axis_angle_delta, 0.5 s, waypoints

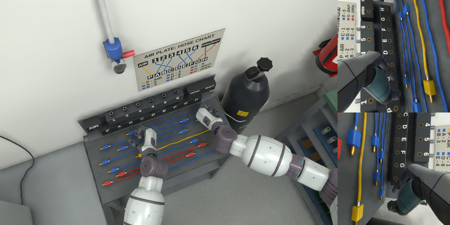R 783 -270 828, 53 -61 -58, 77 63 4, 15, tips 21 33 153, 23 83 155, 9 54 93. L 784 120 830, 61 53 -59, -69 73 -5, 18, tips 22 -31 153, 23 -85 155, 9 -55 93. Base. Camera 347 153 2059, 36 -17 -92, -37 -93 2

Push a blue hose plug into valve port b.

right position: 2.7 -0.1 -2.9; rotation: -0.25 -0.86 0.44 1.0; thumb: 0.0 -0.1 0.0; index: 0.0 0.0 0.0; middle: 0.0 -0.1 0.0
left position: 2.8 -0.1 -2.9; rotation: 0.33 -0.91 0.27 0.9; gripper: 1.8; thumb: 0.0 0.0 0.0; index: 0.0 0.0 0.0; middle: 0.0 0.0 0.0
base: 0.0 0.0 0.0
